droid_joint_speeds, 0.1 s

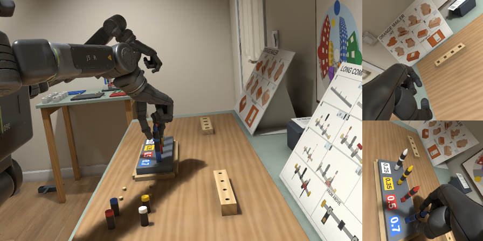R joints 120 43 -108 108 94 -49 20, 492 -88 121, 0 -1 -100, 68 73 -1, 11, tips 15 28 124, 16 66 126, 7 42 72, -10 40 65, -22 40 57. L joints 97 82 -61 109 84 -86 26, 444 418 214, 0 0 -100, -100 0 0, 15, tips 17 -26 107, 17 -68 108, 6 -43 74, -9 -40 66, -21 -39 59. Torso joints 232. Base. Camera 581 -996 371, -2 97 -24, 100 0 -10

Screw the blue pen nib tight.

[-1.01, -0.05, 1.17, -0.62, 0.72, -0.84, -2.25, 0.88, 0.000, 0.000, 0.000, 0.000, 0.000, 0.000, 0.000, 0.000, 0.000, 0.001, 0.000, 0.010, 0.000, 0.000, 0.000, -0.10, 0.01, 0.05, 0.02, -0.02, 0.03, 0.00, 0.85, 0.000, 0.000, 0.000, 0.000, 0.000, 0.000, 0.000, 0.000, 0.000, 0.000, 0.000, 0.000, 0.000, 0.000, 0.000, 0.013, 0.000, 0.000, 0.00]
